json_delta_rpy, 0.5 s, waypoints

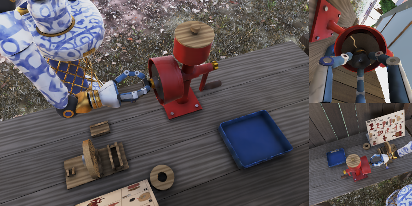R 556 65 170, 39 92 0, -4 2 100, 44, tips 0 -30 147, 27 16 146, -25 15 147. Base. Camera 902 -194 734, -40 36 -84, 67 74 -1

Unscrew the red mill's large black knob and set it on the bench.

{"arm": {"position": {"x": -0.5, "y": -0.8, "z": 0.4}, "rotation": {"roll": 10.8, "pitch": 23.7, "yaw": 2.3}, "grip": 0.40, "thumb": {"thumb_x": 0.0, "thumb_y": -6.2, "thumb_z": -0.1}, "index": {"index_x": 4.0, "index_y": 2.3, "index_z": -0.2}, "middle": {"middle_x": -6.5, "middle_y": 3.4, "middle_z": 0.0}}}
